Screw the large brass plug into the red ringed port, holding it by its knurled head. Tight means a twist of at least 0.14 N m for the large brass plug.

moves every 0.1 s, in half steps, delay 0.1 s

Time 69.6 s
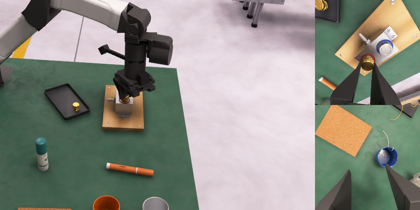C540 R444670331539591513568480430075 L496678468508599489588498547025

L498496504506626498500
L499496506506624498500
L502496509508624497500
L500496507505600496514
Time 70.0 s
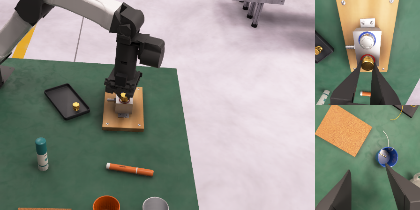C540 R444670331539591513568480430075 L496678469500599489597497477025

L501496504503558498500
hold
hold
L501496502499474498500
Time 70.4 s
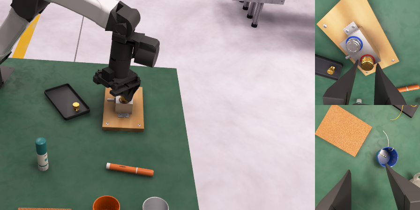C540 R444670331539591513568480430075 L496678469497600492577497436039

L503496498496432498500
L507496500494394499500
L507498500494378499500
L504502499494374502500
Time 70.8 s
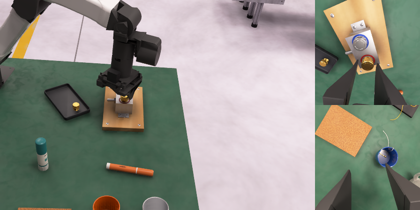C540 R444670331539591513568480430075 L496677470502599490597495478039

L502504499494374502500
L503504500494374502500
L503502500494376502500
L503500500494374502500
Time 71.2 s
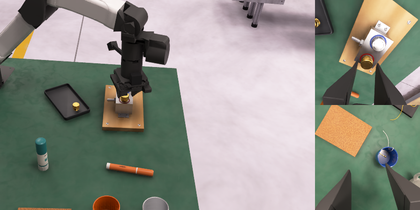C540 R444670331539591513568480430075 L496678469509599491582497557039

L504502499494376502500
L503502500494374502500
L502502499494374502500
L501502502494374502500
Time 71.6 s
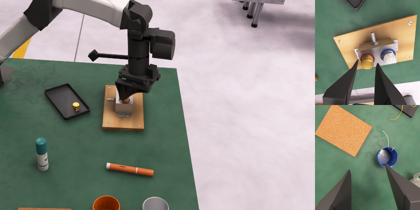C540 R444670331539591513568480430075 L496677469514599496515502599039

L501502502493374500500
L501498502493376500500
L501494502494376499500
L504492502494374499500
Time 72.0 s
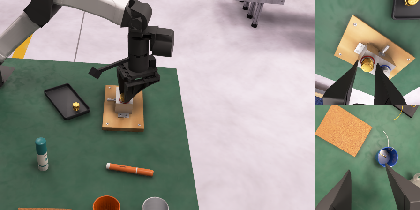C540 R444670331539591513568480430075 L496679469512599503438505578039

L501494504494374499500
L501496504494376499500
L498498501493376500500
L501498502496400501500
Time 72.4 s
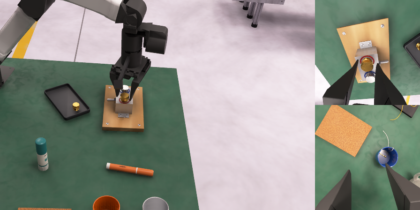C540 R444670331539591513568480430075 L497678469507600507401506509039

L499498506497442500500
L500496503
L497496500500496500500
hold
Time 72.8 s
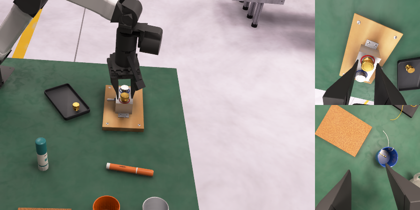C540 R444670331539591513568480430075 L497678470504600507404505474039

hold
L502494499499500498483
hold
hold
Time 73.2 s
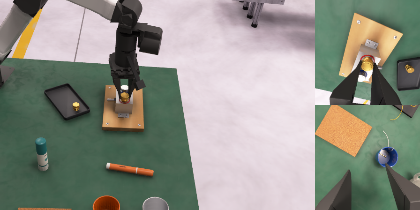C540 R444670331539591513568480430075 L497678470504600507404505473025

L498494497500500500494
L499494498
hold
L503494498500524497500
L506496498503568498500
L505496494505608496500
L504494492505626496500
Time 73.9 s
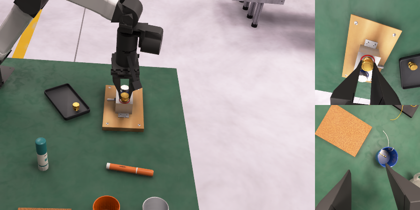C540 R444670331539591513568480430075 L497679470506600508400506499025

L503494490505628496500
L504494495505626496500
L502494496502626496500
L502494496503626498500
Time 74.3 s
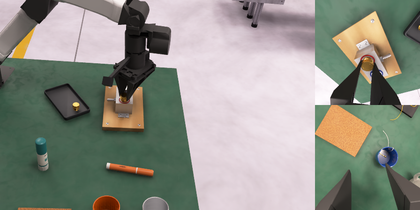C540 R444670331539591513568480430075 L497679469511599505425505566025

L503494498505626496500
L502492499505626496500
L500492500505626496500
L498492501505624496500
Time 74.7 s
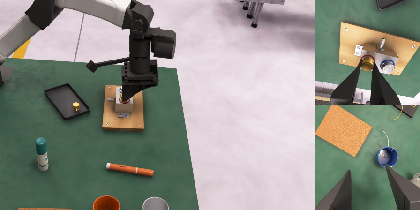C540 R444670331539591513568480430075 L496679468512599497507502600025

L497492502503626498500
L496492505503626498500
L498494504503626498500
L498494504505624496500
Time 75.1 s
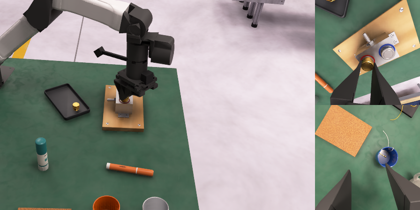C540 R444670331539591513568480430075 L496679469509599492571500570025

L501494504505626496500
L499494506505626496500
L501494504505626496500
L502494509506624498500
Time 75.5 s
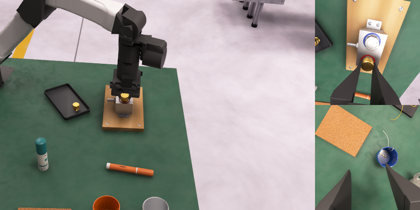C540 R444670331539591513568480430075 L496679469501600490599497486025

L503494508505598496514
L502494503503558498500
hold
hold
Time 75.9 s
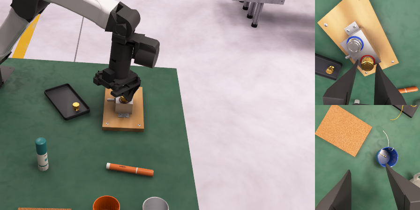C540 R444670331539591513568480430075 L496679470498600493578498437039

L501494502499476498500
L504496499496432498500
L507496500494392499500
L507500500493376500500
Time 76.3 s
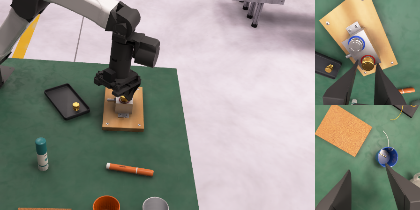C540 R444670331539591513568480430075 L496678469499600492586497450039

L504502502494374502500
L500504500494376502500
L502502499494374502500
L503502500494374502500
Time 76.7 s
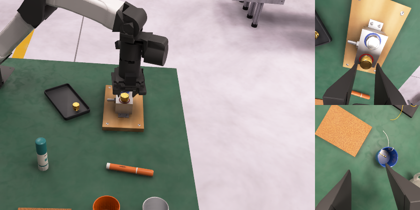C540 R444670331539591512568480430075 L497678470507599490596496528039

L504502499494374502500
L503502500494374502500
L500502500494374502500
L500502500494374502500
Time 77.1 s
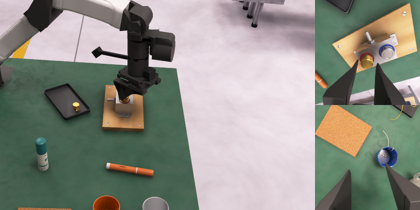C540 R444670331539591513568480430075 L497678469512599495535501594039

L500502500493376500500
L501500502493376500500
L501496502494374499500
L504494502494374499500
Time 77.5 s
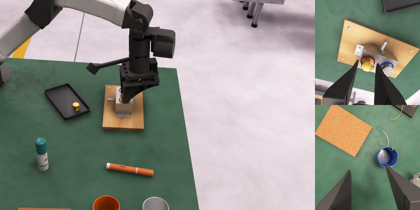C540 R444670331539591513568480430075 L496679469512599501456504590039

L502494503494374499500
L501494504494374499500
L501496502494376499500
L503498500494376499500
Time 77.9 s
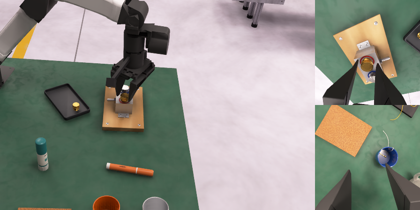C540 R444670331539591513568480430075 L496678469508599507404506528039

L502498503494398499500
L501498504497442500500
hold
hold
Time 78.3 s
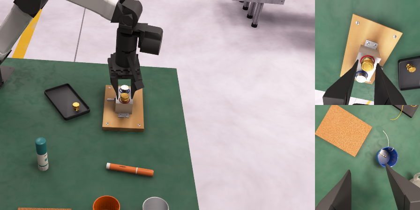C540 R444670331539591513568480430075 L497679469504600507404505474039

hold
L499494498500500500483
hold
hold
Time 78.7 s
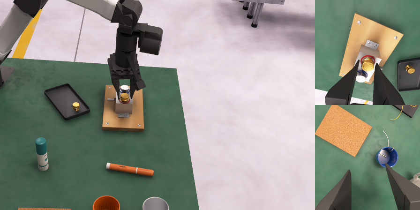C540 R444670331539591513568480430075 L497679469503600507404505474025

L502494499500500497494
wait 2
L502496499502524499500
L504496499503568498500
L505496494505608496500
L504496492505624496500
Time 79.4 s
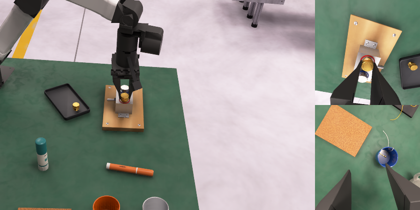C540 R444670331539591513568480430075 L497679470506600507400506499025

L504494495505628496500
L502494496505626496500
L502494496504626495500
L503494498503626498500
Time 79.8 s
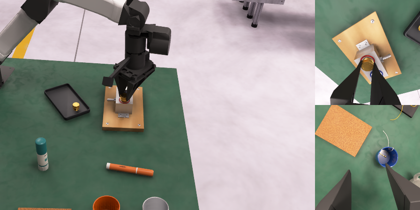C540 R444670331539591513568480430075 L497679469512599504432505573025

L502494499503626498500
L502494499505626496500
L500492500505624496500
L497492502505626496500
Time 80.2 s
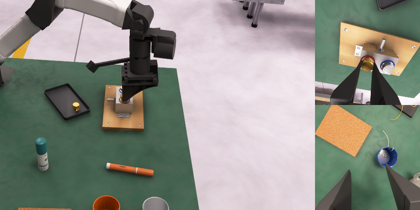C540 R444670331539591513568480430075 L496679468512599497507502600025

L497492502505626496500
L496492505503626498500
L496492505504624499500
L498492504506626498500
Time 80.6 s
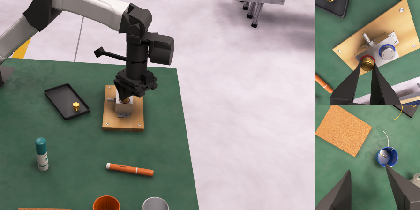C540 R444670331539591513568480430075 L496679469508599491578499563025

L501494504505626496500
L501494504505624496500
L502494506505626496500
L504494509505624496500
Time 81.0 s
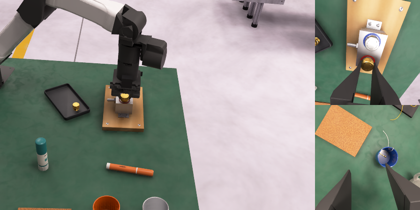C540 R444670331539591513568480430075 L496679469501600491599497487025

L502494506505602496514
L502494503503558498500
hold
hold
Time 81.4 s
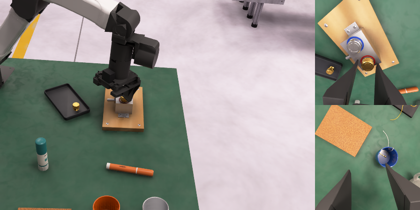C540 R444670331539591513568480430075 L496679470498600493578498437039

L502494503499476498500
L504496499496432498500
L507496500493394498500
L507500500493378500500
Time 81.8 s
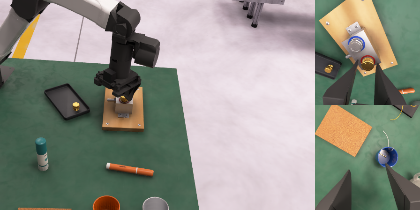C540 R444670331539591513568480430075 L496678469499600492587497450039

L503504500494374502500
L502504499494374502500
L500504500494374502500
L503502500494374502500
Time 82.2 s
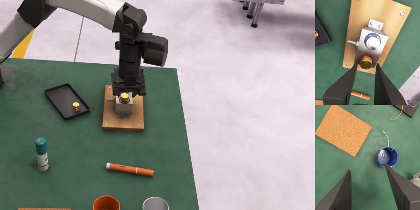C540 R444670331539591513568480430075 L496678470507599491592497538039

L504500499494374502500
L504500499493374500500
L502502499493374500500
L500502500494376502500
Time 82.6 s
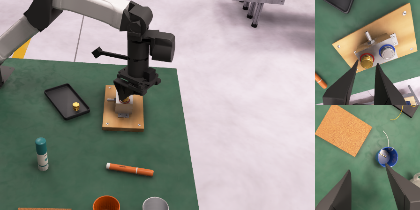C540 R444670331539591513568480430075 L497678469513599495535500594039

L498502501494376502500
L500500503493376500500
L501496502493374500500
L502494503494374499500
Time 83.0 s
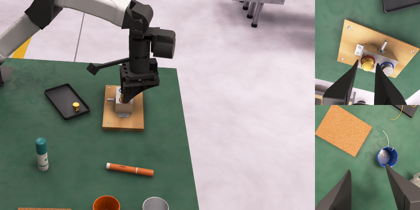C540 R444670331539591513568480430075 L496679469513599501465504594039

L504494502494374499500
L501496504494376499500
L500496503494376499500
L500496503493374500500
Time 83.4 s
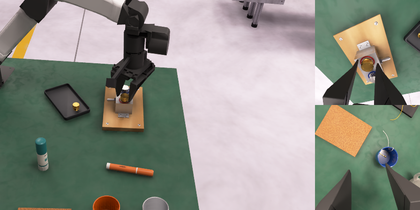C540 R444670331539591513568480430075 L497679469508599506404506529039

L502496503496398501500
L501498504497442500500
hold
L497496500500496500500
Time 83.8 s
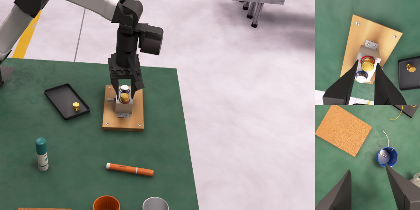C540 R444670331539591513568480430075 L497679469504600507404506474039

hold
hold
L502496499499500498483
hold
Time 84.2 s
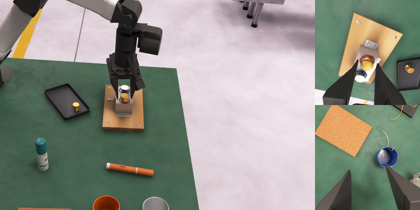C540 R444670331539591513568480430075 L497679470503600507404505473039

hold
L499498498500500500494
L499496498
L499496496
L503496500500524497500
L506498501503568498500
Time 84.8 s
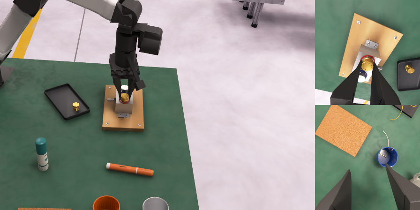C540 R444670331539591513568480430075 L497679469503600507404505473025

L506498495505608496500
L506498491505624496500
L504498492505628496500
L505496496505626496500
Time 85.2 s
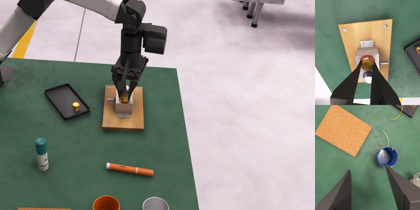C540 R444670331539591513568480430075 L497679469508599506405506530025

L505496496505626496500
L503496498505626496500
L503496498505626496500
L503496500505626496500
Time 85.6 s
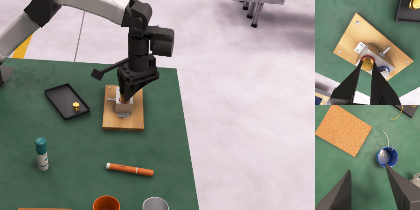C540 R444670331539591513568480430075 L496679468512599500467504594025

L503496500505626496500
L500494503503626498500
L498494504503626498500
L500494503503626498500
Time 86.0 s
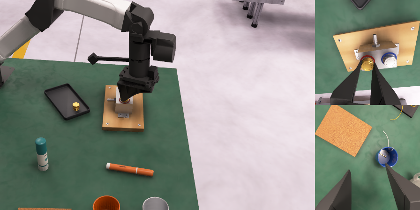C540 R444670331539591513568480430075 L496679469510599494546501589025

L498494504505626496500
L501496504505626496500
L501496504505626496500
L501496504505626496500
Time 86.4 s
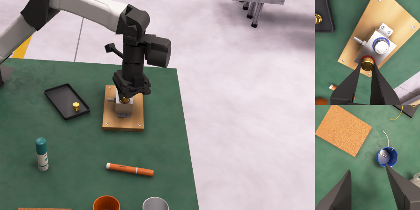C540 R444670331539591513568480430075 L496679469505599490596498527025

L502496506505626496500
L503496508508626497500
L504496505505600496514
L504496505503556498500
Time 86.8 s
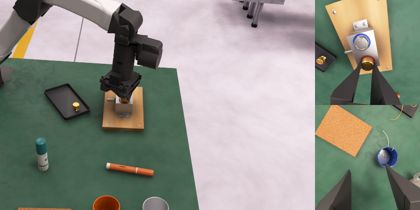C540 R444670331539591513568480430075 L496679470499600492590497457025

L502496503502520499500
hold
L503496500499476498500
L505496496496432498500
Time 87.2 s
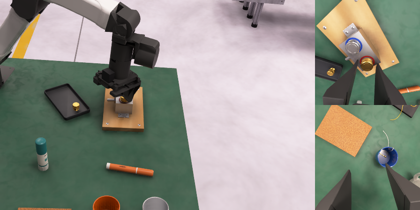C540 R444670331539591513568480430075 L496679470497600494577498436039

L506498498494394499500
L504502499493378500500
L502504499494376502500
L500504497494374502500
